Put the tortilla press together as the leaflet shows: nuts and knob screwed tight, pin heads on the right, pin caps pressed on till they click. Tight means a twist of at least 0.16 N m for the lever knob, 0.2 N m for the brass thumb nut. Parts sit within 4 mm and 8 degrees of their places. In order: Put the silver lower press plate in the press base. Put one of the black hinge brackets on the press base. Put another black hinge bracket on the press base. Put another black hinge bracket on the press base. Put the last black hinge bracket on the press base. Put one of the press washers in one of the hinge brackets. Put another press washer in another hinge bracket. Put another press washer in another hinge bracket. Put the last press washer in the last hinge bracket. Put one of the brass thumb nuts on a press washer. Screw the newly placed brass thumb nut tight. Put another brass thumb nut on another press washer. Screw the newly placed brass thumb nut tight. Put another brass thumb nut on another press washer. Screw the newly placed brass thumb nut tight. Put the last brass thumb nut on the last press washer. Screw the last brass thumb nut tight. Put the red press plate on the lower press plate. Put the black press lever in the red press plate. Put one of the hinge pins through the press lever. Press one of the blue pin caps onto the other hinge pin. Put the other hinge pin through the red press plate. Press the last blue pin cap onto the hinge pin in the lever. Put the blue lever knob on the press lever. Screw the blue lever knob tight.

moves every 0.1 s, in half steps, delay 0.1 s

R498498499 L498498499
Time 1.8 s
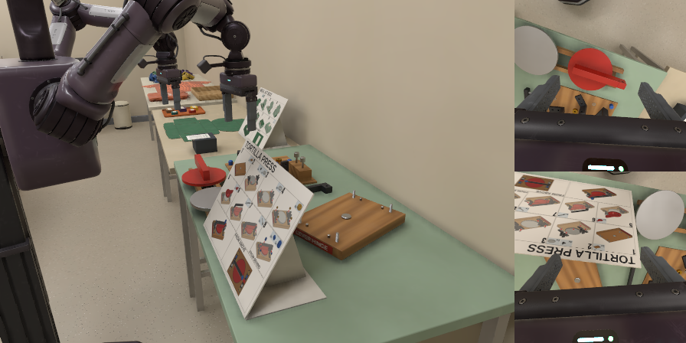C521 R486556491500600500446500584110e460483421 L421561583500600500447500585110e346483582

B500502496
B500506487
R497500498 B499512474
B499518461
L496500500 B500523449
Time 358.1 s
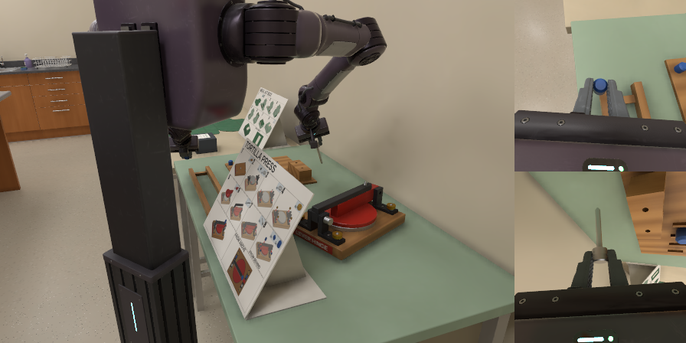C521 R555602588525570567408539493019e564506486 L425618611493571570600500510018e369512563

R556500442483436453500e544504431
R556500442486436451500e541510423
R557500439488434449500e535510422
R554500438488434449500e527506431
R550500436490436448500e523508429
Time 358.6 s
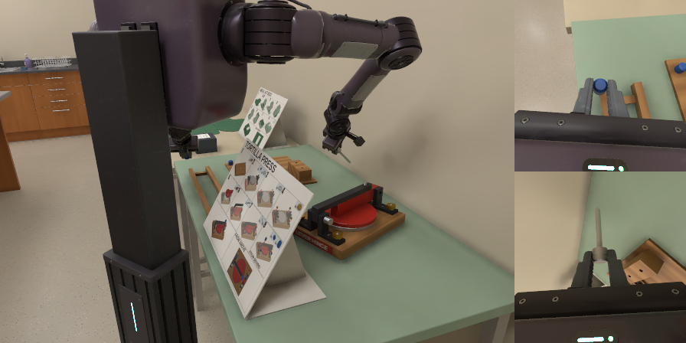C521 R571602573516570570456568442019e575506465 L425618611493571570599500510018e369511563

R549500435492436449500e519508427
R545500433492436449500e514504431
R542496432494436448500e509502431
R540498429497436448500e505504429
R537500426497436448500e502500439
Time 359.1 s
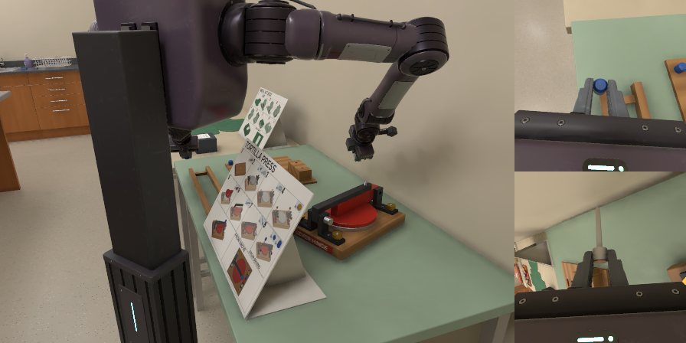C521 R584602555507568573532568434019e579507444 L425618611493571570600500510018e369511563

R531500423498438447500e499500441
R529498424500438446500e496498436
R526500424502438444500e494498445
R524500421504438445500e490500443
R521500420504438445500
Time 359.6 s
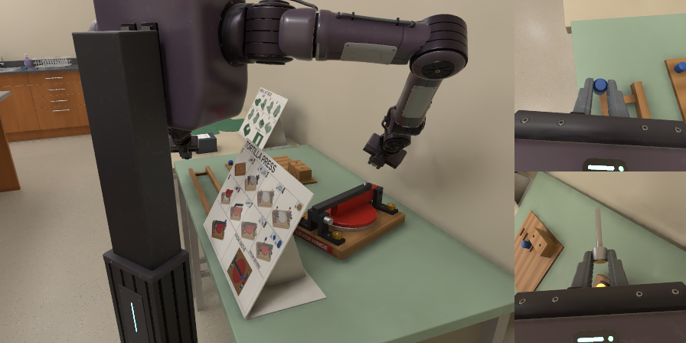C521 R592603534498566575589535472019e578506426 L425618611493571570600500510018e369512563

R521500420506438444500
R521498423509440444500e486496453
R520498421509440444500
R521500420509440444500
R523508419512442445500
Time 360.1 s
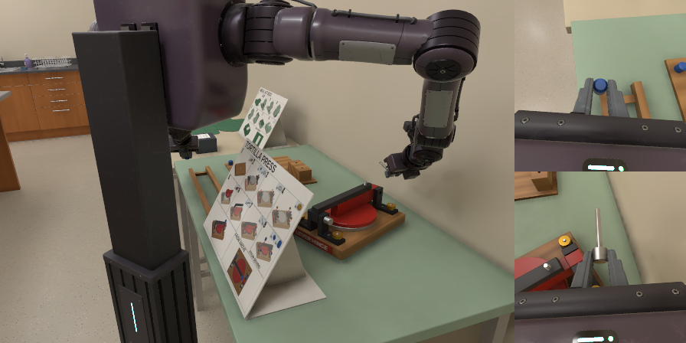C521 R598603515489564576597489523019e575505415 L425618611493571570600500510018e369512563

R523520419513444446500
R522542435511454457500
R520560453508468470500
R510558476504482482500
R501544492502494493500
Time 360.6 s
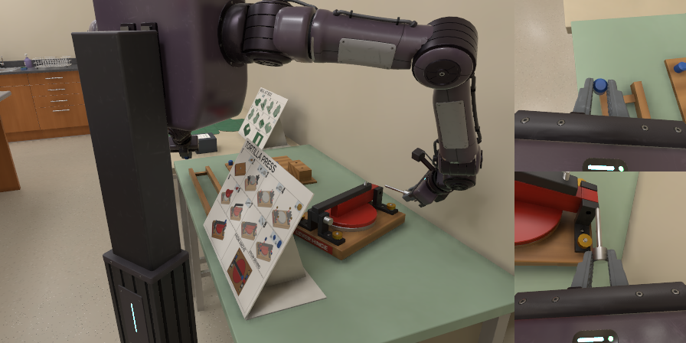C521 R605615497481562577567451556019e575510417 L425618611493571570600500510018e369512564

R498522497
hold
hold
hold
hold
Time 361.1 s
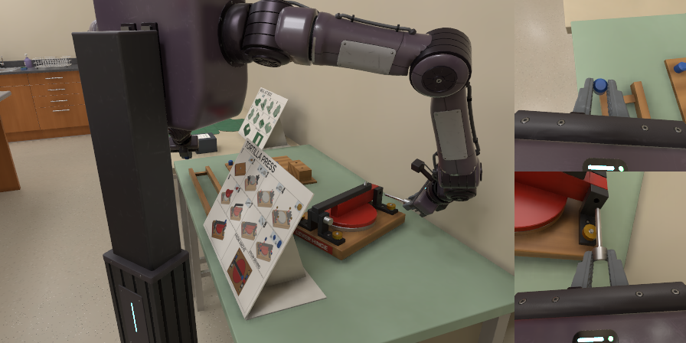C521 R605618497482561577566450556019e575512419 L425618611493571570600500510018e369512563

hold
R500498503
hold
hold
R497496500
hold
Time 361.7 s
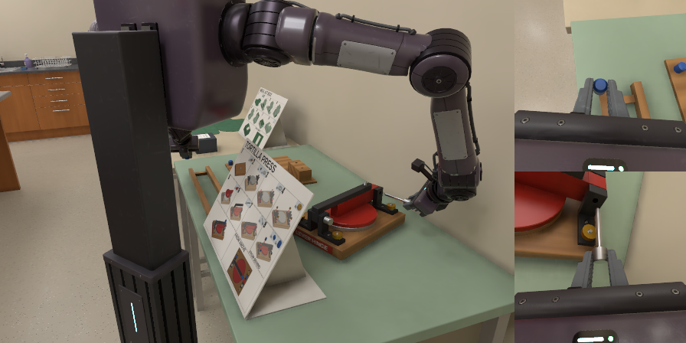C521 R605618498482561577567450556019e576512419 L425618611493571570600500510018e369512563

hold
R496498501
R492498503502498499500
R489498505
R488498507
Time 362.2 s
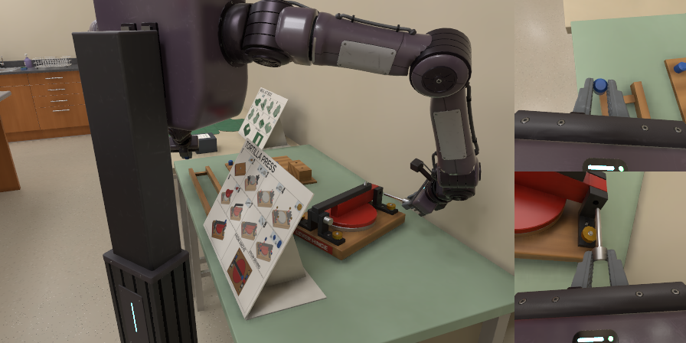C521 R604618498481561577566450556019e576512419 L425618611493571570600500510018e369512563

R490498507
R490498507
R490498507
R490498507
R490498507
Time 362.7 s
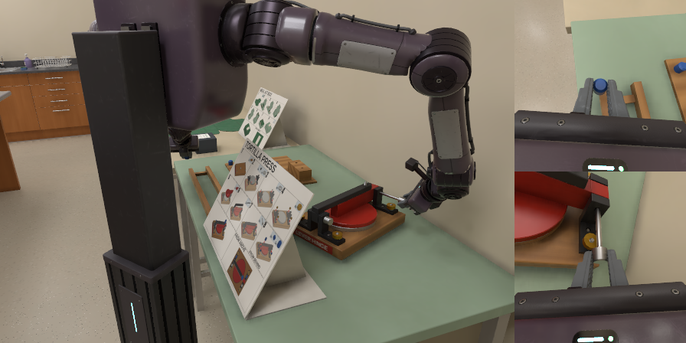C521 R602618501481561577566450556019e576512420 L425618611493571570600500510018e369512563

R490498507
R491498509
R491496509
R491496509
R492498506
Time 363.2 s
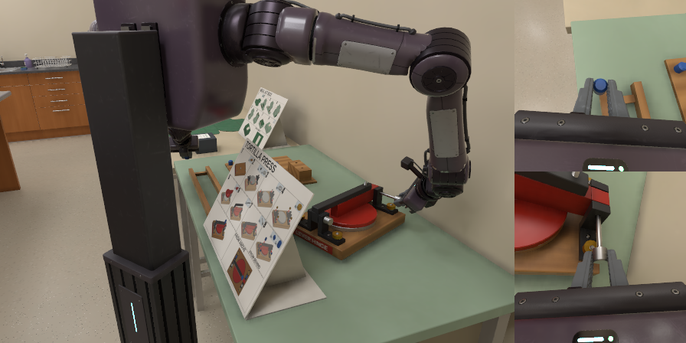C521 R600618503481561577566450556019e576512420 L425618611493571570600500510018e369512563

R490498507
R490498507
R491496509
R491496509
R490498507
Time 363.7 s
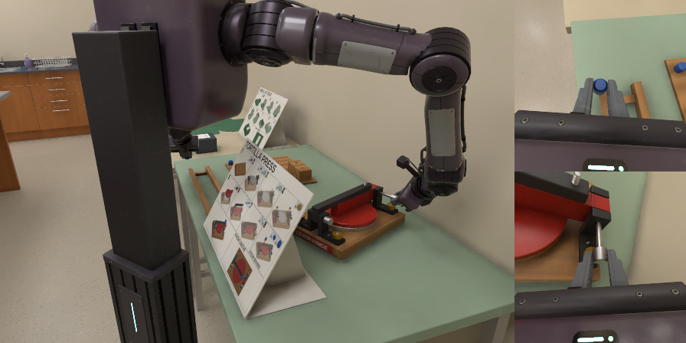C521 R598618506481561577566450556019e576512421 L425618611493571570600500510018e369512563

R490498507
R490498507
R491498509
R491498509
R491496509
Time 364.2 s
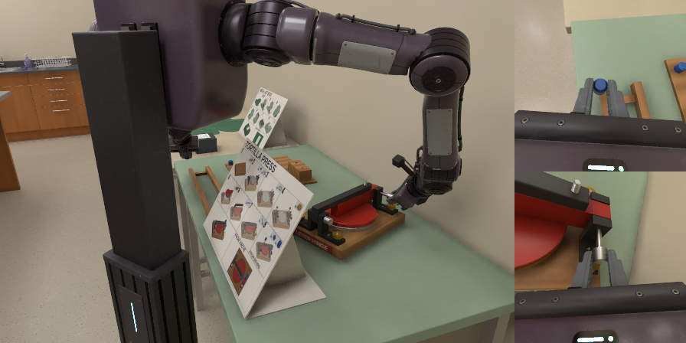C521 R596618508481561577566450556019e576512421 L425618611493571570600500510018e369512563

R490496507
R490498507
R490498507
R492498506
R492498506
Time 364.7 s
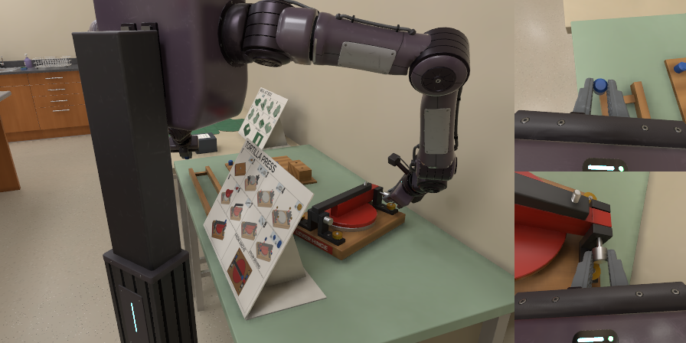C521 R594618510481561577566450556019e576512422 L425618611493571570600500510018e369512563

R491498509
R491498509
R490496507
R490496507
R492498506
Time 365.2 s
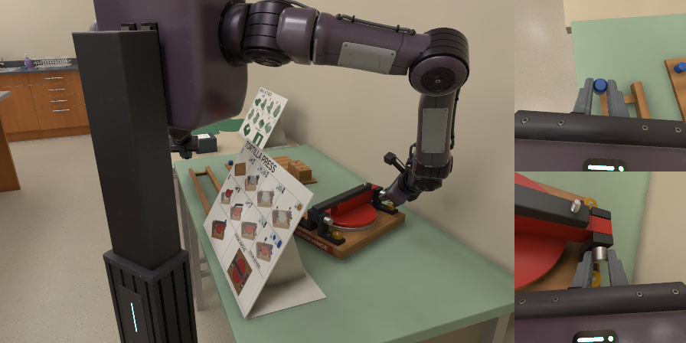C521 R592618513481561577566450556019e577512423 L425618611493571570600500510018e369512563

R494498505
hold
hold
R496498501500498500500
hold
hold
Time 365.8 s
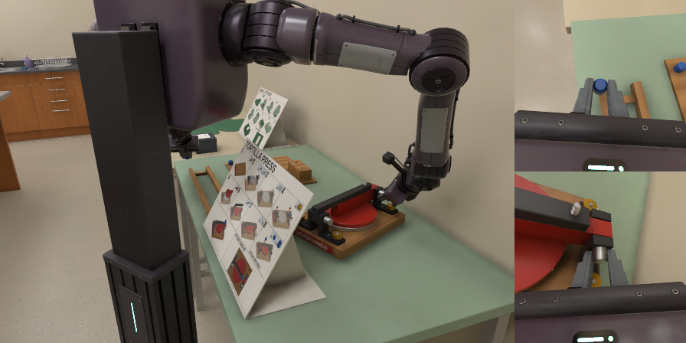C521 R592618513482561577566450556019e577512423 L425618611493571570600500510018e369512564

L508486494
L522476486499500498500
L552480472495500494500
L581492456492502489500
L602498446487502482500
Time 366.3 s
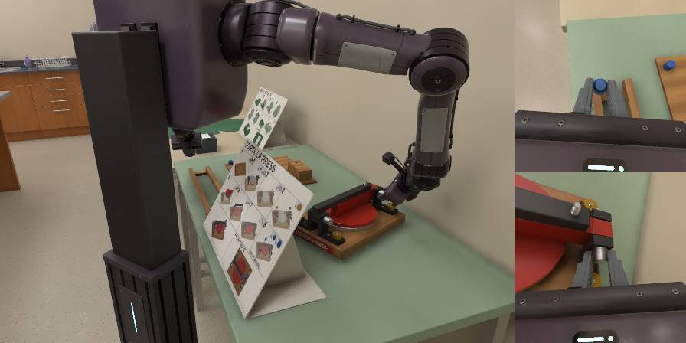C521 R592618513482561577566450556019e577512423 L434614607496573569599497510018e372514565

L608502441481502474500
L610502437476502470500e548524515
L610502437474502472500
L611500439473502470500
L612502436473502470500
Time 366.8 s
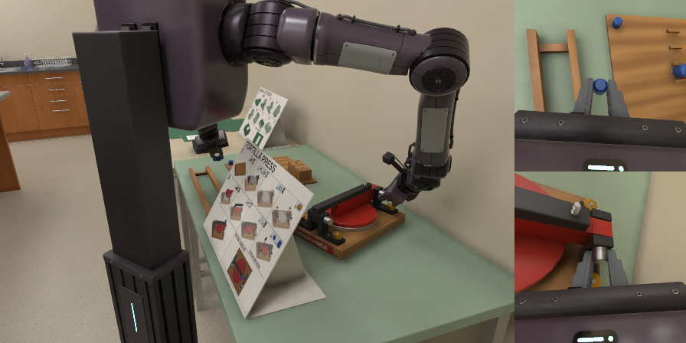C521 R592618513481561577566450556019e577512423 L465615591516583553596474511018e384521569

L612500436472502471500
L610500437470502472500e555522507
L608498438470500472500
L610496437470500475500
L610498437468502476500
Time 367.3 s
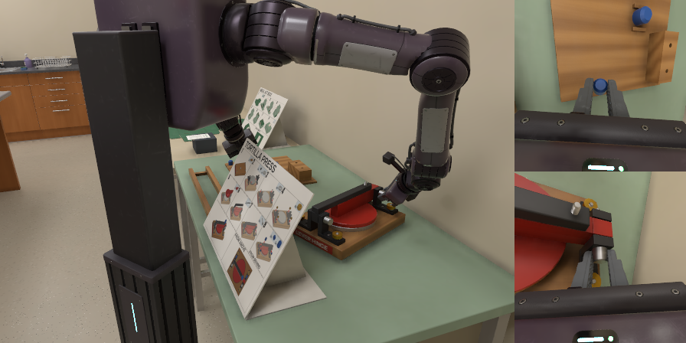C521 R592618513481561577566450556019e577512423 L493615576537587532587455519018e396527570

L608498438468502476500
L607496437468502476500e563528488
L607494437466502478500e568526485
L607494437465502479500e571530478
L607494437466502480500e576532472
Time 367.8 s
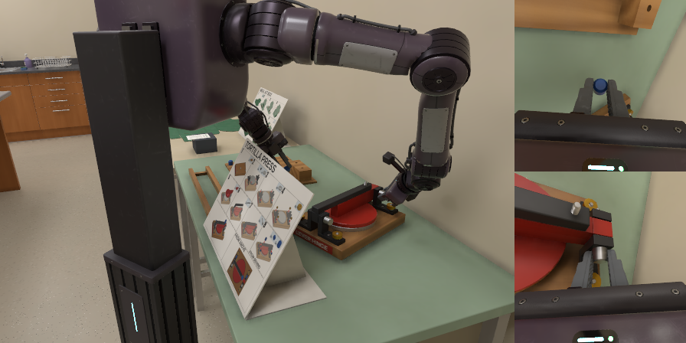C521 R592618513481561577566450556019e577512423 L528615557558581502576445535018e417537567

L606496435466502480500e578530465
L607494437464502481500
L606494438467502485500
L604494439471504487500
L596498445477504489500
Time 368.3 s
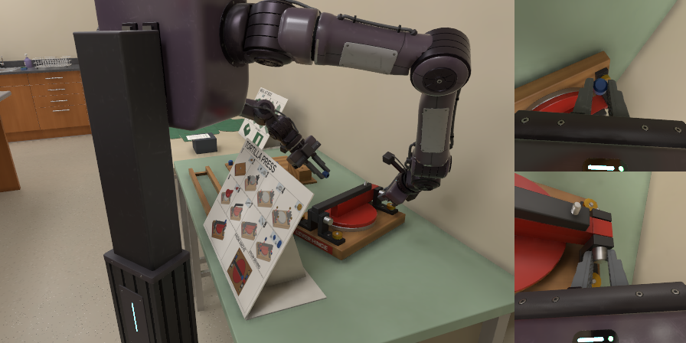C521 R592618513481561577566450556019e577512423 L556614542569569478568447550018e435543558

L582506453485502493500
L553516471493500498500
L525524487499500498500
L503518498
R495496504
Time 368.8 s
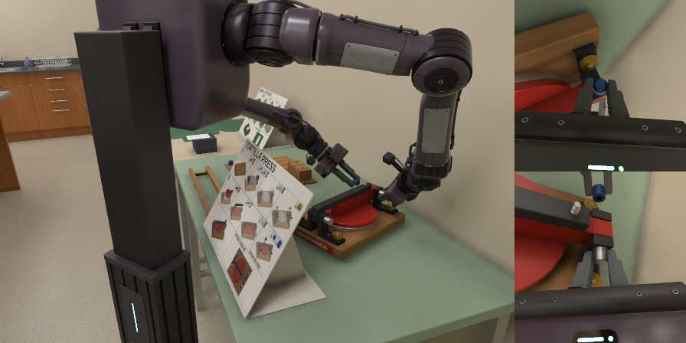C521 R592618513481561577566450556019e577512423 L576617532572561468567450556018e457543543

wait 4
L496496501
hold
hold
hold
L496498498
L498498494
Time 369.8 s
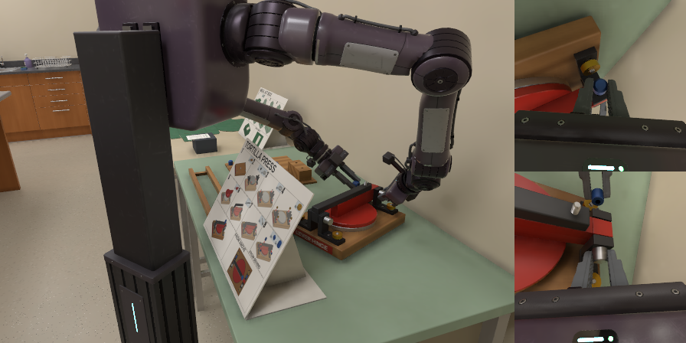C521 R592618513481562577566450556019e577512423 L576618532572561469566450556018e457543542

L500498490
L502496489500498500500
L501496492
L501498492
L503498490
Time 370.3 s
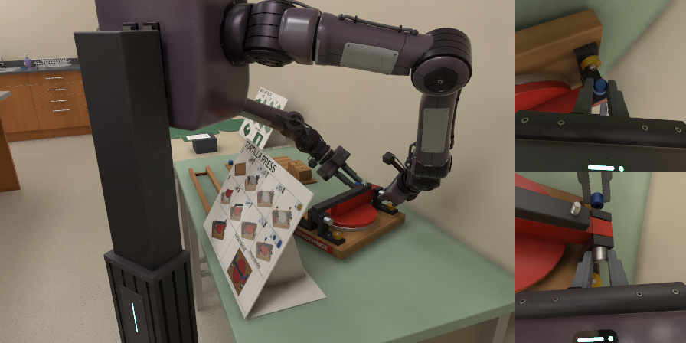C521 R592618513481562577566450556019e577512423 L577618530573561469566450556018e458543541

L502496489
L503496490
L501498492
L500496493
hold
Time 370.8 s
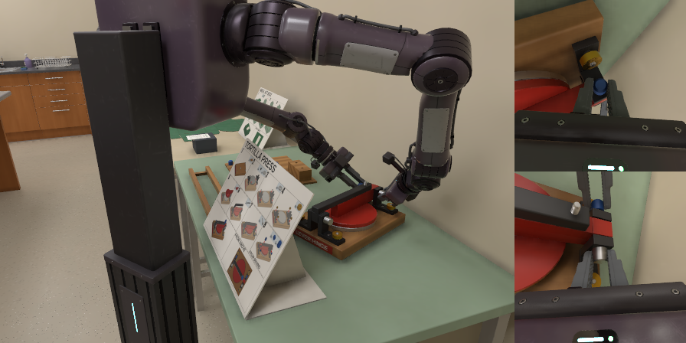C521 R592618513481562577566450556019e577512423 L579618527573561469566450556018e460542538

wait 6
R494496505 L496496495
R492496506 L498496494
R490496507 L499496491
R489496508 L500496490
R488496511 L502496489
R487496512 L502496486
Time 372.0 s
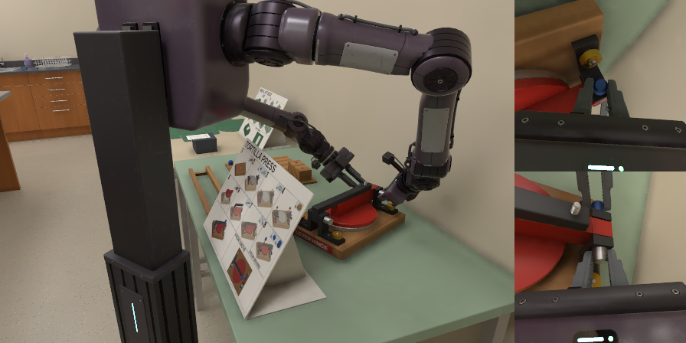C521 R592618513482562577566450556019e577512423 L580618527573562470566450556018e461542538

L504496485
R485496513
R485496516 L505494484
hold
R483496517 L504496482
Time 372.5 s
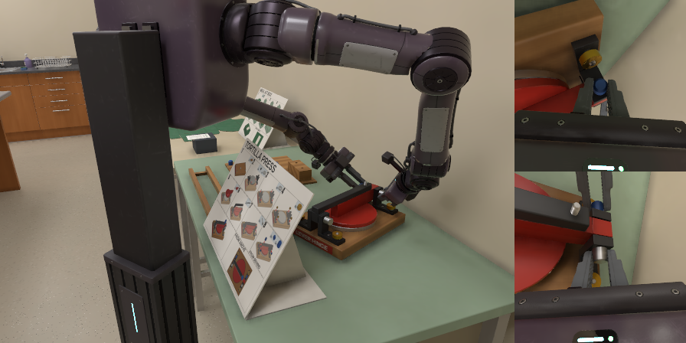C521 R592618513483562576566450556019e577511423 L580618527572562470566450556018e461542538

hold
R485496513 L502496486
R488496511 L501496487
R489496508 L499496491
R491496504 L495496494
R492496503 L493496498
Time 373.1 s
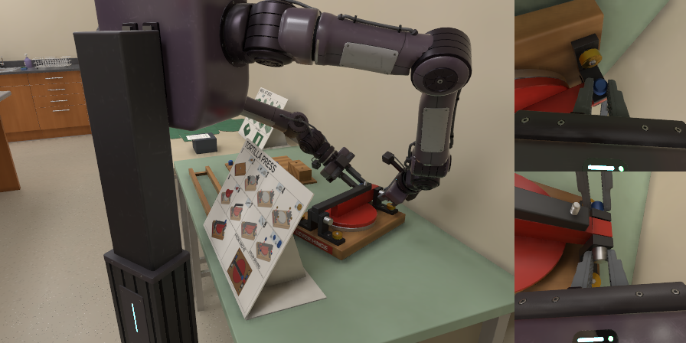C521 R592618513482562577566450556019e577512423 L580618527573562469566450556018e461542538

R496496501 L491496501
L491496504
R497496500 L489496505
hold
hold
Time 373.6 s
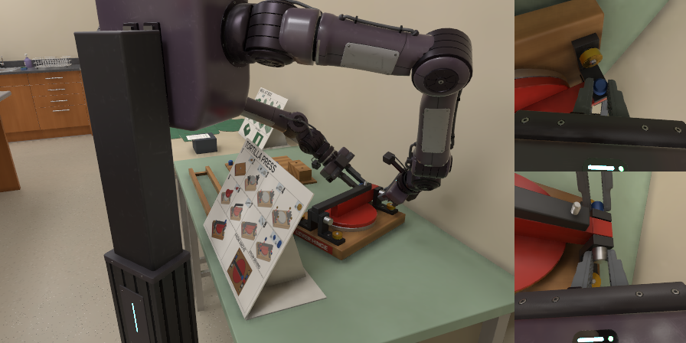C521 R592618513481561577565450556019e577512423 L580618527573561469566450556018e460543539

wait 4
R496496501 L492498503
R494496502500502500512 L494498499500500500512
hold
L494496499
hold
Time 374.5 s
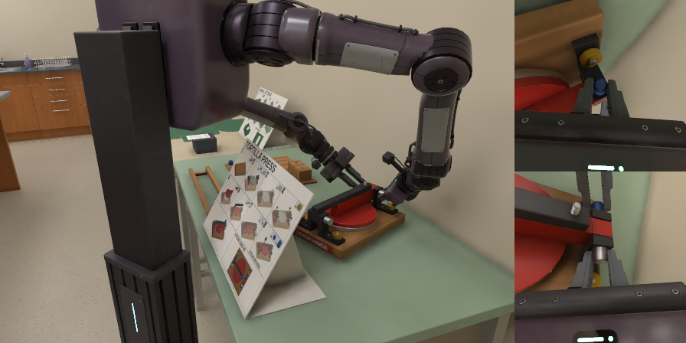C521 R592618513482562577566450556019e577511423 L580618527573561469566450556018e461542538

hold
R496498501
hold
hold
hold
R498486487 L484488505
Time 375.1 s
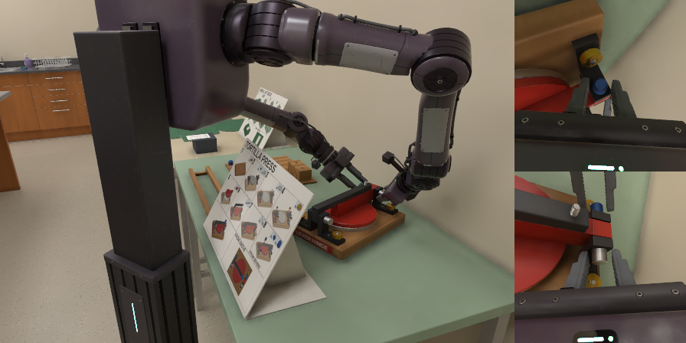C521 R591618513482561577566450556031e577512423 L580618527573561469566450556030e460542538

R502476472 L473478510
R505472466497500500500 L462468515
R503476470493502500500 L461458514
R504482475480506503500 L473442510
R503486480469510505500 L488424504e484478536
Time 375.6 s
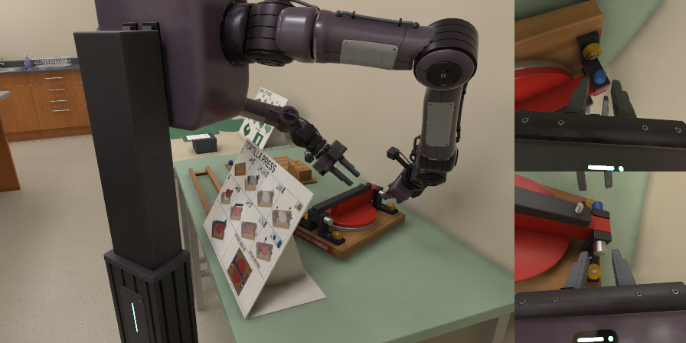C521 R593613507482565574567453557031e575506414 L572610530573562469566450556030e448544550

R502486486460514507500 L499412498e495470531
R504486485452518505500 L503412498e502470523
R507482482450520502500 L506430495
R509482481451520501500 L506456495
R510484480453522500500 L504478495
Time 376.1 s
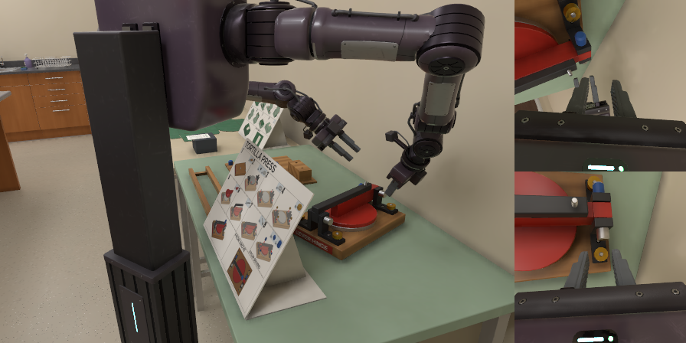C521 R595610503488587549577477560031e575502415 L573591530573561469566450556030e447538555

R512486479452524498500
R512486476452522495500
R512482479456520495500 L497498500
R510482483468516494500
R508486487479512495500
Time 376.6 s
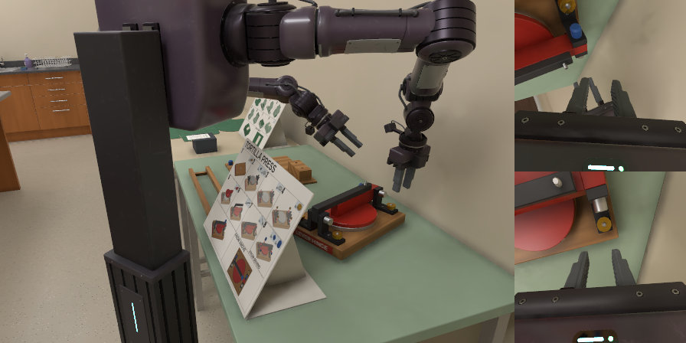C521 R599605496498600507588499547031e579498431 L574588529573561469566450556030e448537555

R506492491
hold
R497498500499500498500
hold
hold
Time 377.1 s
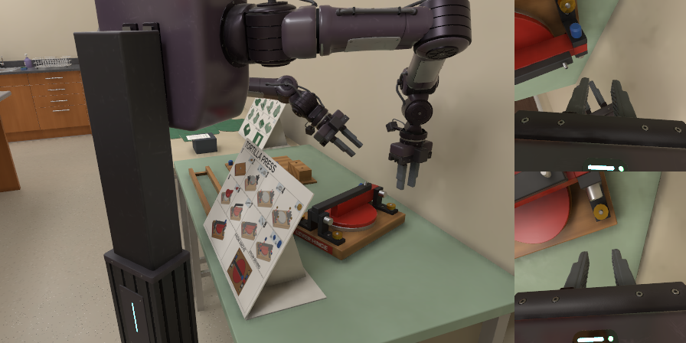C521 R600604495500600500590500544031e579498433 L574588529573561469566450556030e448537555

hold
hold
R496498498
R495498496 L497498500
hold
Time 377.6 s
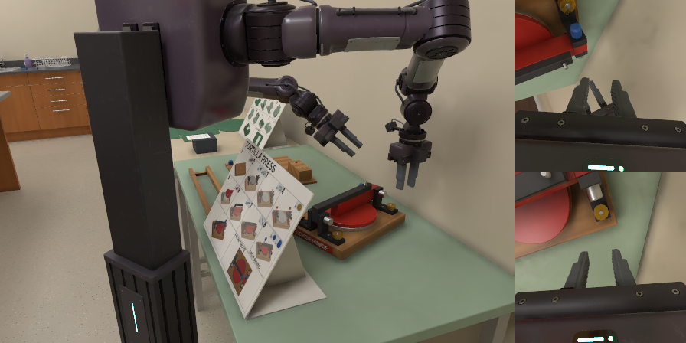C521 R600604495500600500590500544031e579498433 L574588529573561469566450556030e448537555

L497498500
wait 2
B500500497
B500500488
B500500475
B500499462
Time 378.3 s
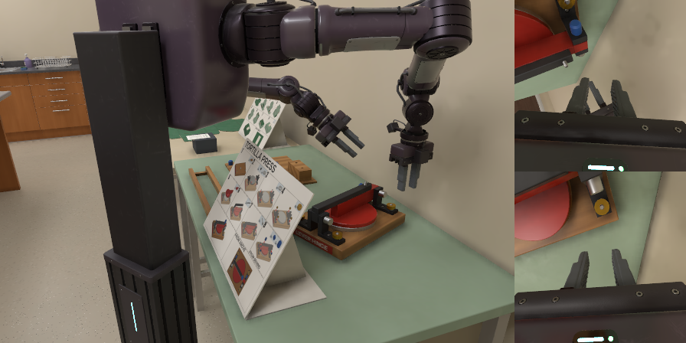C521 R601604491500600500591500541031e579498431 L576588527572561467567450554030e450537555

R498498497 B500499451
B500498442
B499498434
B499498429
B499499426
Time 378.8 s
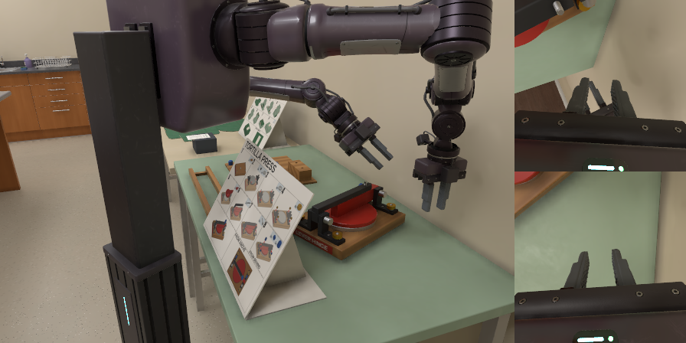C521 R605604453500600500598500518031e569498398 L590588493562561451579450537030e475537551

B500499426
B500499428
B500498433
B499498439
B499499448
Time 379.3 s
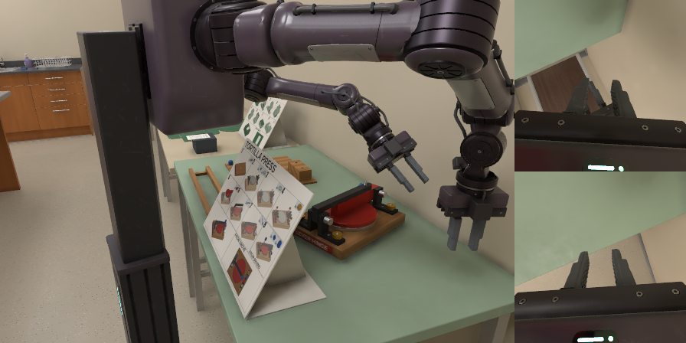C521 R600604414500600500600500494031e554498373 L595588457548561437585450517030e495537542

B500500459
B500500471
B500499484
hold
hold
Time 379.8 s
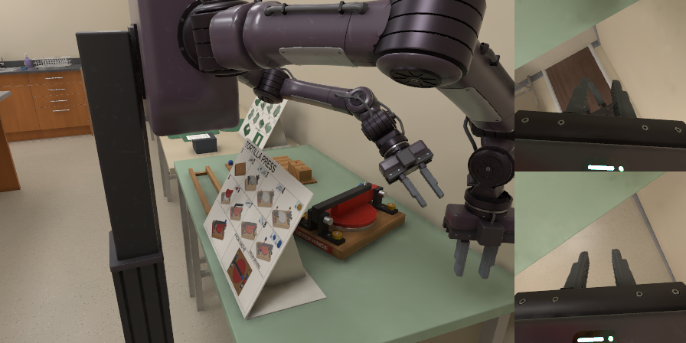C521 R594604396500600500598500482031e541498358 L594588440540561432586450506030e507537535

hold
hold
hold
L486500517
L476502536
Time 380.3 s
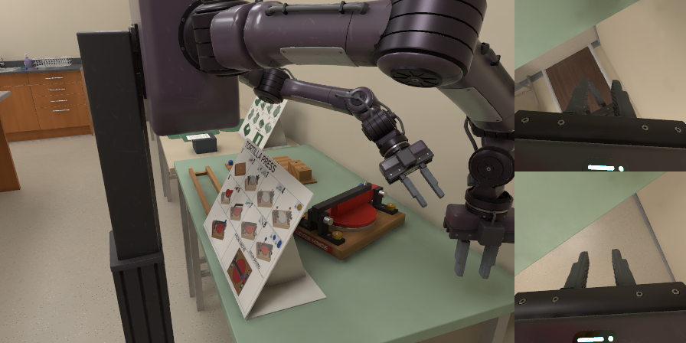C521 R594604396500600500598500482031e541498359 L593588441540561432586450506030e506537536

L460506565
L445510585
L439512598
L434512600
L434512600
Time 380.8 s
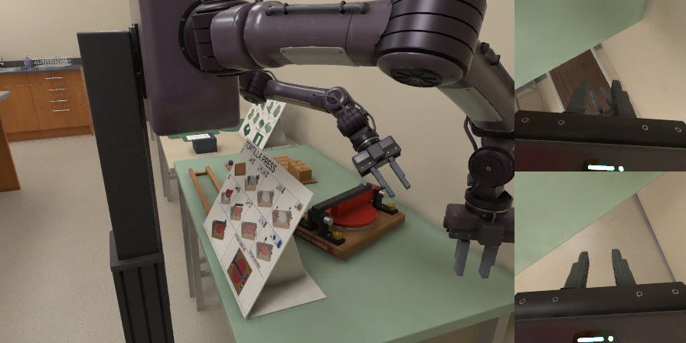C521 R594604397500600500598500483031e541498359 L579591463541561432586450507030e491541557

L436512601
L435514603e427480569
L435514603
L437514604
L437514604
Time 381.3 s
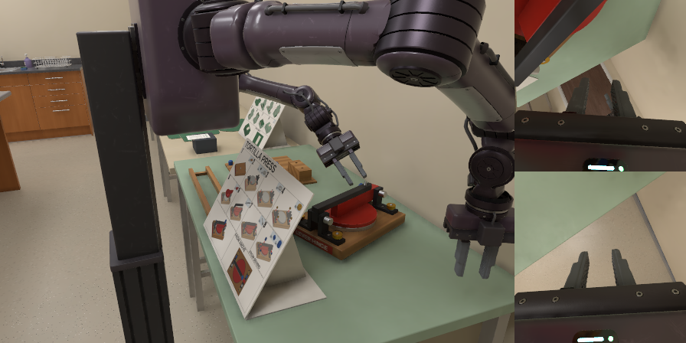C521 R594604397500600500598500482031e541498359 L561595491541561432586450507030e468536575

R497498501 L439516604
L441518605
L445518606
L446520607
L448522607
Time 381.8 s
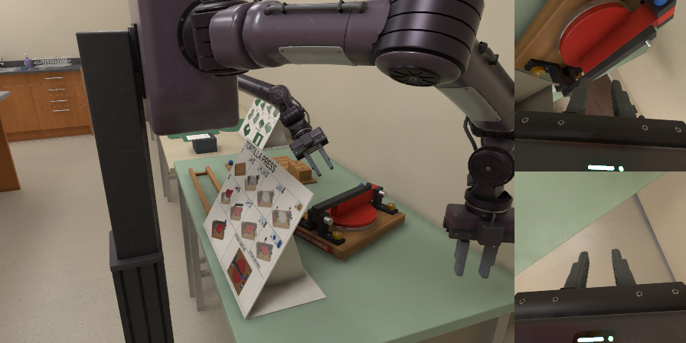C521 R594604397500600500598500482031e542498359 L544600520541561432586450507030e448526584

L450524608501500503500
L450528608511496512500
L449530605520492521500
L450528595528488530500
L451526585533486534500
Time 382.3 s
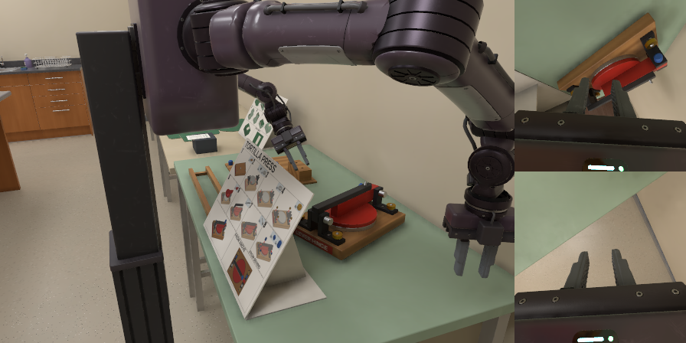C521 R594604397500600500598500482031e542498359 L530608549534575443593463506030e440518586

L453524581535486534500
L451524581536484533500e511488504
L449522580536482531500e510488503
L446522581539482529500
L442522580539482529500
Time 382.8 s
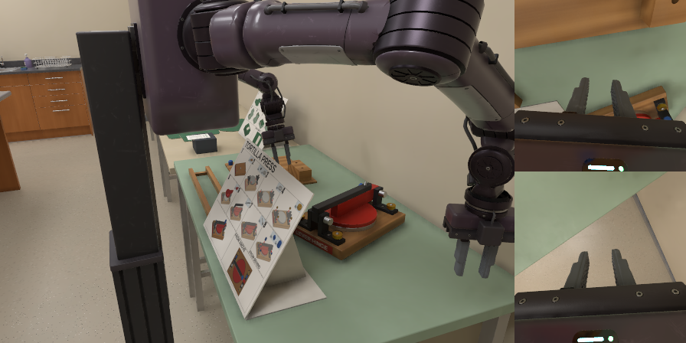C521 R594604397500600500598500482031e542498359 L518614569516595472598487512030e440514587

L443518578539482528500
L444516576540482526500
L444516576543480524500
L442516576543480522500
L440514575544482521500
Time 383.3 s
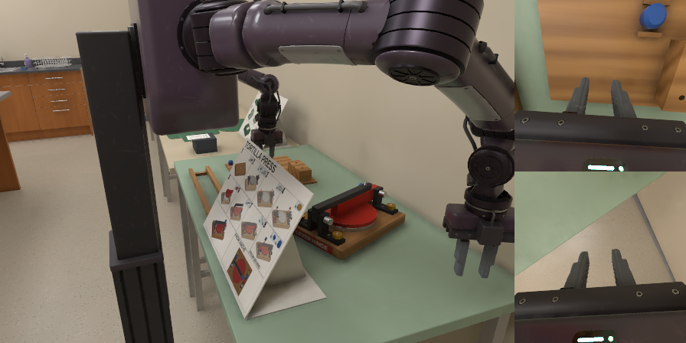C521 R594604397500600500598500482031e542498359 L502619591493599509596504529030e441515587

L440514575544482519500
L440512575544482519500
L440510575545484517500
L441510573546484515500
L437510576542486512500e521518494
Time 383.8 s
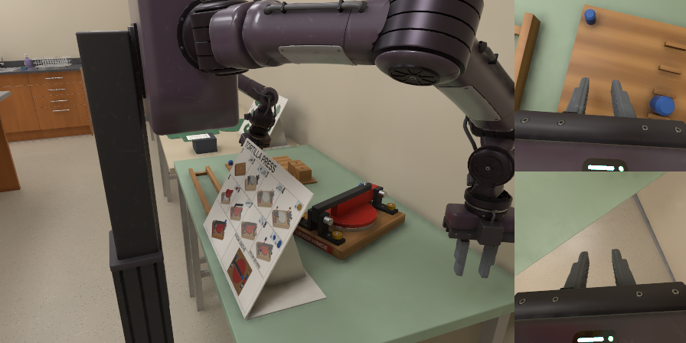C521 R594604397500600500598500482031e542498359 L483623614469582547587505549030e446520586

L436512574537490510500
L449510559523494505500
L467508538510498501500
L484502518
hold
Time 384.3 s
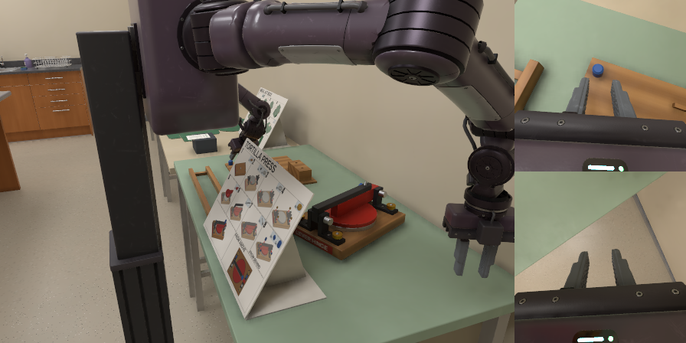C521 R594604397500600500598500482031e542498359 L472625627462571560584500554030e445521585

L499498497
hold
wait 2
L499500497
L499500496
hold
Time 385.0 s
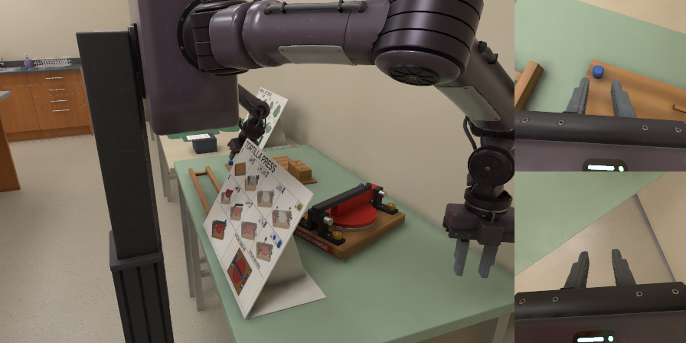C521 R594604397500600500598500482031e542498359 L472625627463571560585500553030e445521585

hold
hold
L491508508
L482518517
L477526526
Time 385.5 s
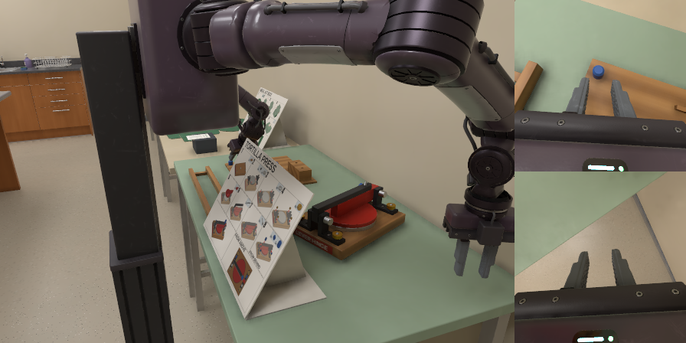C521 R594604397500600500598500482031e542498359 L470627629462571560584500554030e445522585

L476530528
L482528524
L488520517
L493510508
hold
